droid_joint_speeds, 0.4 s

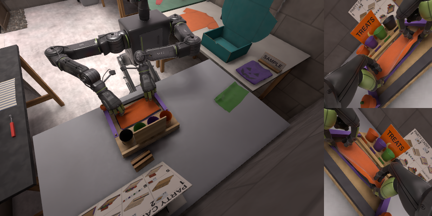R joints 90 100 -86 126 83 -50 10, 394 -380 52, 13 0 -99, 94 32 13, 20, tips 15 29 124, 23 64 126, 7 64 125, -10 40 66, -22 40 58. L joints 97 -14 -92 96 52 -93 96, 385 -201 51, 14 0 -99, -96 23 -13, 20, tips 15 -29 124, 23 -64 126, 6 -64 126, -10 -41 65, -22 -39 60. Torso joints 238. Base. Camera 874 -416 725, -47 30 -83, 53 85 1

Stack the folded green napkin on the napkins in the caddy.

[0.00, 0.11, 0.03, 0.09, 0.05, -0.02, -0.03, 0.79, 0.000, 0.000, 0.000, 0.000, 0.000, 0.000, 0.000, 0.000, 0.000, 0.000, 0.000, 0.000, 0.002, -0.002, 0.004, 0.01, -0.03, 0.03, 0.07, 0.02, -0.09, 0.07, 0.79, 0.000, 0.000, 0.000, 0.000, 0.000, 0.000, 0.000, 0.000, 0.000, 0.000, 0.000, 0.000, 0.000, 0.000, 0.000, 0.000, 0.000, 0.000, 0.000]
